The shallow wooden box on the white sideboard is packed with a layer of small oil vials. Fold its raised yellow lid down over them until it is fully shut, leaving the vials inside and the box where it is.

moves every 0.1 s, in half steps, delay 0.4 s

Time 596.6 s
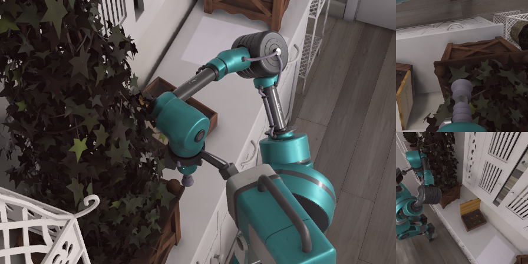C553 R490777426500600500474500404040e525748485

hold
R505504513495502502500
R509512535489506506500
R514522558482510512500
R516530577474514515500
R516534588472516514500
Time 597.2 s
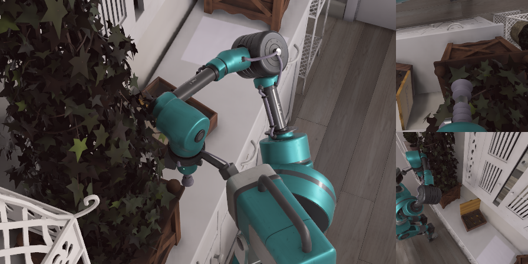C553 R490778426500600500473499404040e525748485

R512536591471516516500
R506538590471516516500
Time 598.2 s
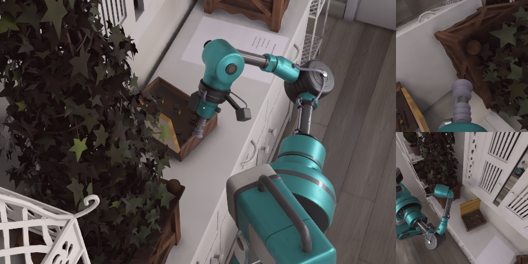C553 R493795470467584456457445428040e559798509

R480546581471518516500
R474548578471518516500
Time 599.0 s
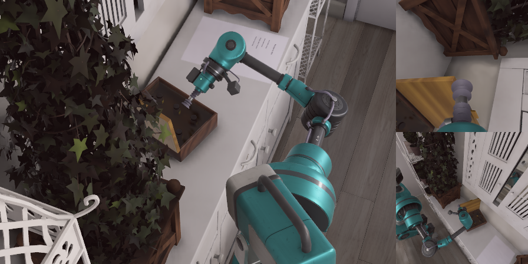C553 R485815505439549438462413468040e571820504

hold
hold
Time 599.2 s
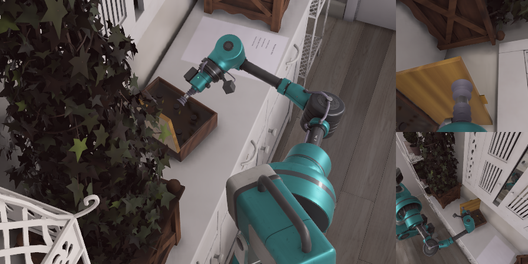C553 R481823514431536437466407484040e570821504

hold
hold
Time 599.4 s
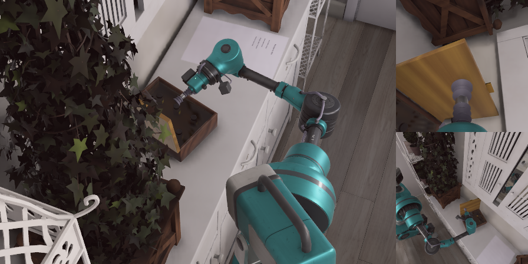C553 R479827517428530437469405490040e568822504

R500500500
R497500497497500501500
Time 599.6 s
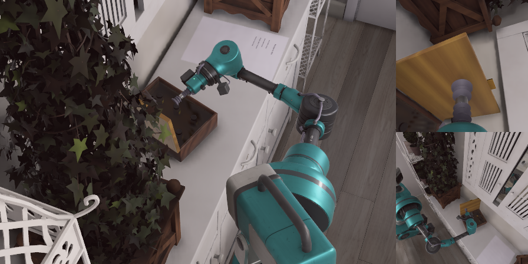C553 R478828519427528438470405492040e567823504

R485502485490498502500e489512500
R473506473482496501500e478522499
R466508468480494500500e472528499
R468506468482494501460e473530497
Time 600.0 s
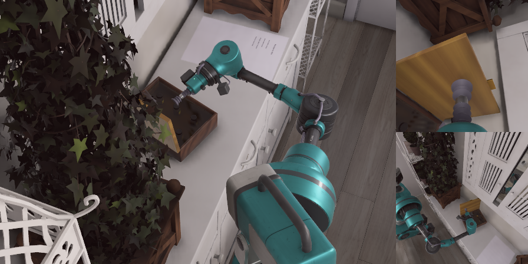C553 R478828518427528438470405492040e567823504

R477504477e480524496
R486504487e487518494
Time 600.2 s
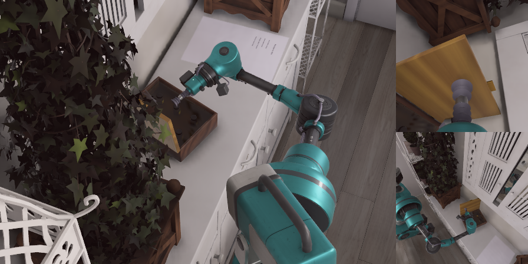C553 R476828517427526437471405495040e566824504

R492502492e491514496
R495502496e495512496
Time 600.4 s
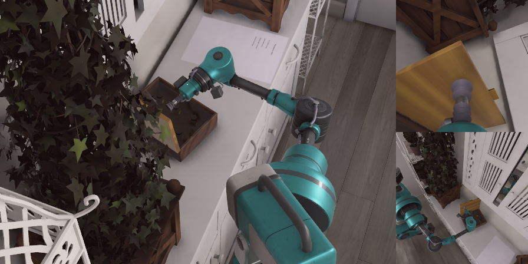C553 R472829513429521433470404502040e563827504

hold
hold
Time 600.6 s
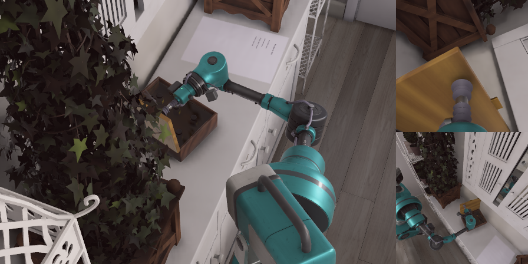C553 R470830511429518431471404505040e561830503

hold
R509498509493502506500e497520492
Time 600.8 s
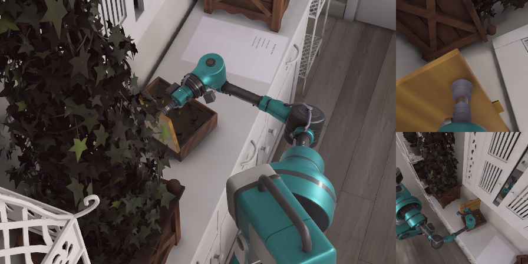C553 R469830510429518431471405505000e560832503

R516496518486502511500e494534484
R524496526483504514500e497534483
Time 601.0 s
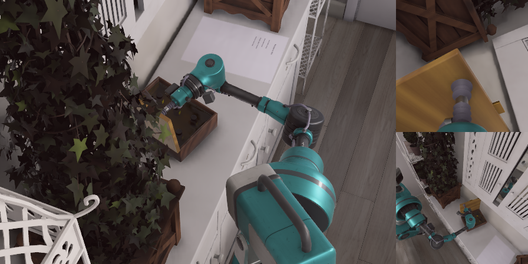C553 R468830510430518431471405505000e559832503

R527498532483506514500
R529500534487512510500
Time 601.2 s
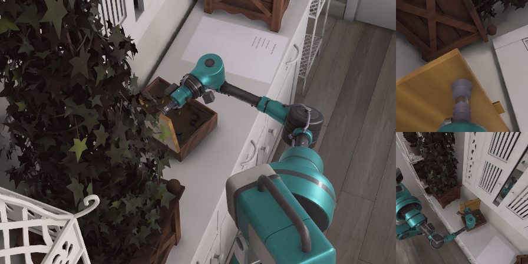C553 R468830510430518431471405505000e559832503

R530504537492520508530
R532508542498530504500
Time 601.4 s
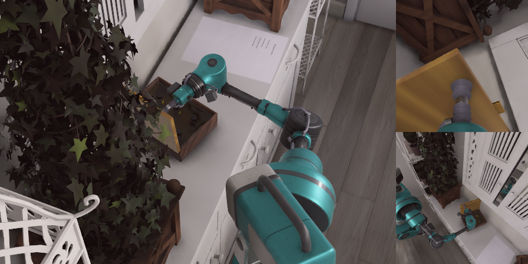C553 R470830512429511431475404510000e558836501

R531512549504536502500
R526518555505538498500
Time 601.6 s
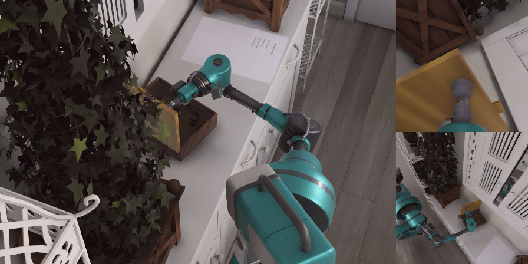C553 R473830515427503431480403517000e558839500

R519524561504538495500
R514532567504538491500
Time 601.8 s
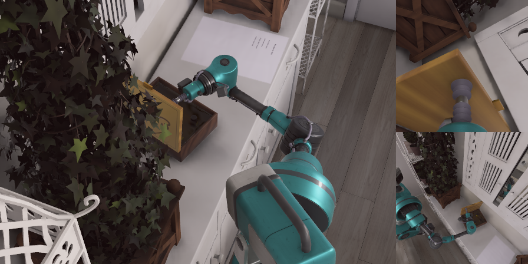C553 R475830518424499435483404521000e560841498

R510538572505538489500
R504546574505536485500
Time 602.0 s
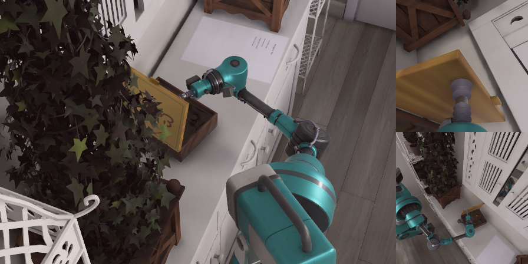C553 R478831523417498444487404523040e564843496

R503552573504534482500
R503556567503532477500
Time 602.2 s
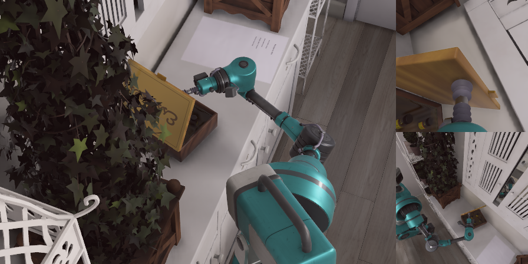C553 R481833529410500456489403523040e566844494

R506558562502530475500
R511558553502526470500
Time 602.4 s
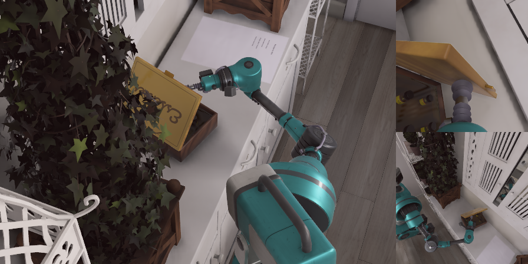C553 R482837537405503470489403523040e567844494

R517556545501522468500
R518556530499518469500
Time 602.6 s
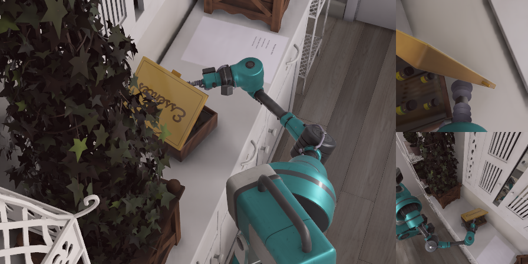C553 R483844547402511486485404523040e566843494

R513552515497516472500
R507542505499510478500
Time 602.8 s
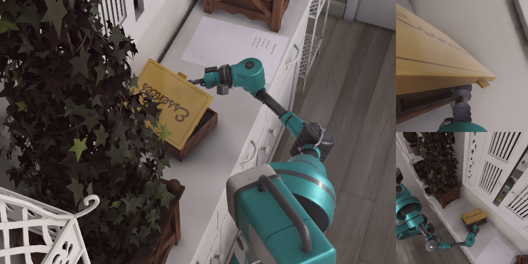C553 R484850554402521497479405524040e566842495

R504532502498504484500
R502522501498502490500
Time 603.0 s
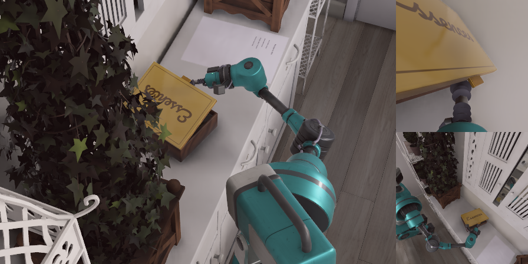C553 R485857559406532505470408526040e566840497

R500514500
R501508498
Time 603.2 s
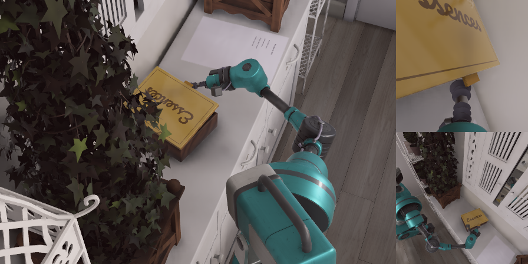C553 R487863561410542510462412529040e567838498

R501506498
hold
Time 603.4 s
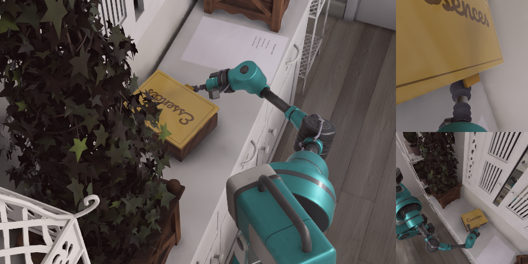C553 R487866561413548512457415530040e567837498

R500502500
R500502500
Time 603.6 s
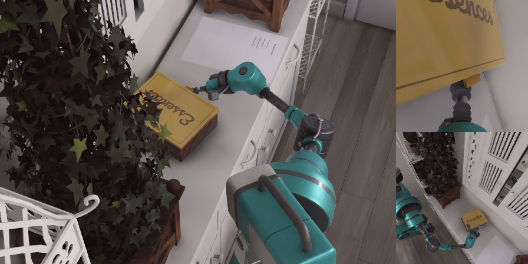C553 R487868561414550512456416531040e566837498

R500504500
hold
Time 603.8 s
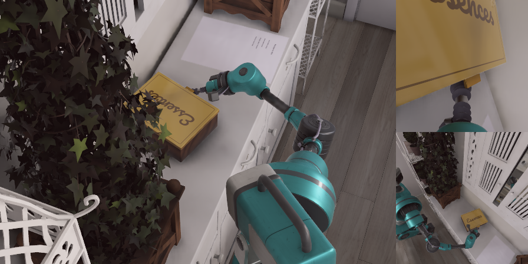C553 R487869561414550512456416531040e566838498

R500502500
R500504500
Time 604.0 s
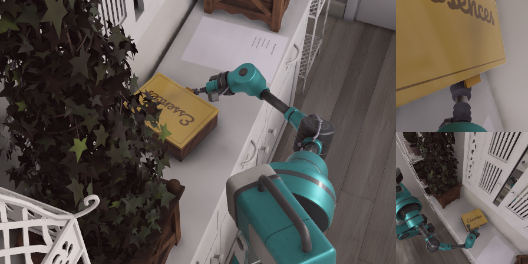C553 R487869561414550512456416531040e566838498

hold
R500502500
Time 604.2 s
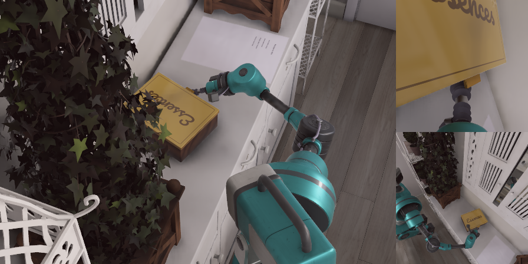C553 R487869561414550512456416531040e566838498

hold
hold
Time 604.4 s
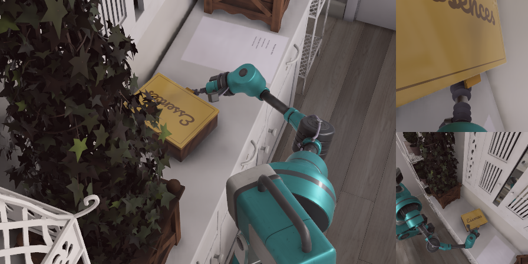C553 R487870561414550512456416531040e566838498

R503504499
R510504498
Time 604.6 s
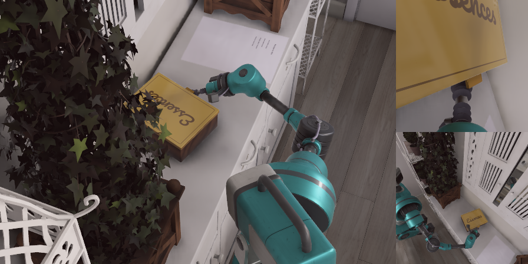C553 R487870561414550512456416531040e566838498

R521498496501500498500
R535486496
R546472494
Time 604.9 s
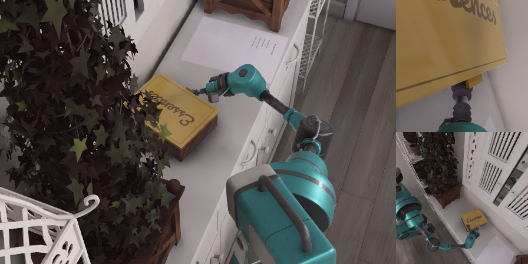C553 R487870561414550512456416531040e566838498

R553462493
R547464492
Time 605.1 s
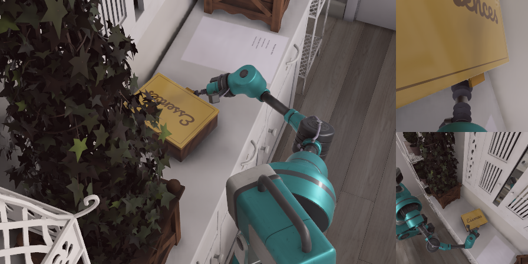C553 R488871561414550512456416531040e566839497

R536470494
R519482497
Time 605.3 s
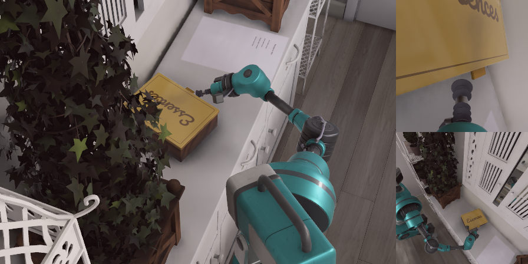C553 R491870561414550512455416530040e570838497

hold
R500500500
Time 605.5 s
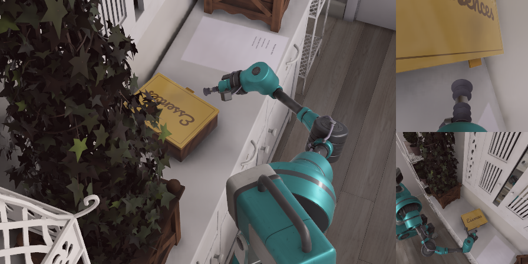C553 R498865560414550512455416530040e575836495

hold
hold
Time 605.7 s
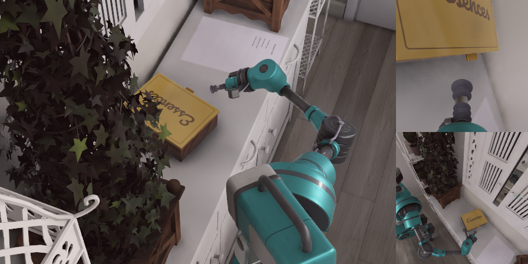C553 R502862559414550512455416530040e579834494

hold
hold
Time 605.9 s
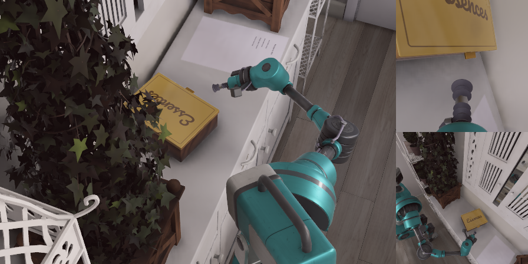C553 R503861559414550512455416530040e580834494

hold
hold
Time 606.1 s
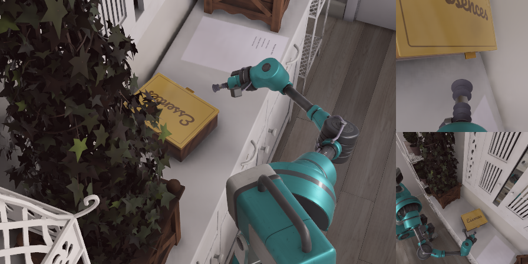C553 R503861559414550512455416530040e580834494

hold
hold
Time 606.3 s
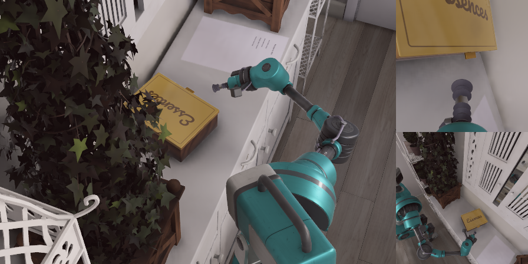C553 R503861559414550512455416530040e580834494

hold
hold
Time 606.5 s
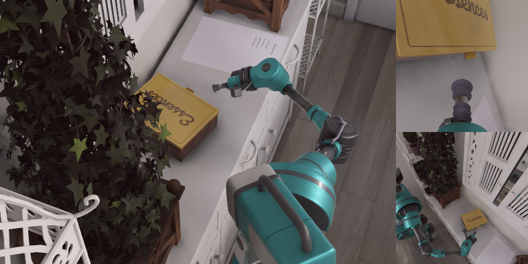C553 R503861559414550512455416530040e580834494

done
